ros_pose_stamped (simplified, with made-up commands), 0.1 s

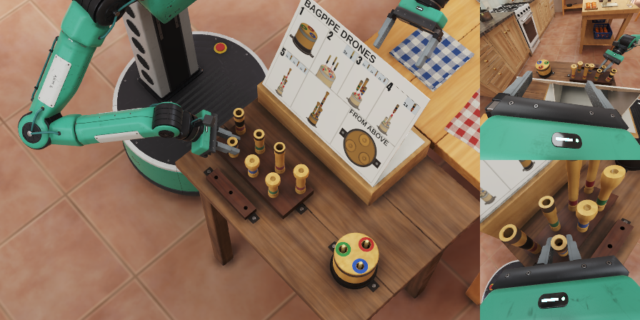R 473 -190 74, 54 55 -64, 71 -70 0, 26. L 692 154 380, 18 -89 -42, -96 -8 -25, 110. Camera 1273 -771 1952, -36 27 -89, 68 74 -5
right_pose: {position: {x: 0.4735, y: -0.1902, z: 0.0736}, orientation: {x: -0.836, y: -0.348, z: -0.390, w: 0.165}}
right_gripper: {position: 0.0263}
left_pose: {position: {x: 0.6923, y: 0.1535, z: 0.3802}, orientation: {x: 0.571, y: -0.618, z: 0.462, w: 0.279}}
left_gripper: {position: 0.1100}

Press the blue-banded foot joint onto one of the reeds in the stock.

right_pose: {position: {x: 0.4737, y: -0.1903, z: 0.0739}, orientation: {x: -0.836, y: -0.348, z: -0.390, w: 0.164}}
right_gripper: {position: 0.0000}
left_pose: {position: {x: 0.6920, y: 0.1535, z: 0.3804}, orientation: {x: 0.571, y: -0.618, z: 0.463, w: 0.278}}
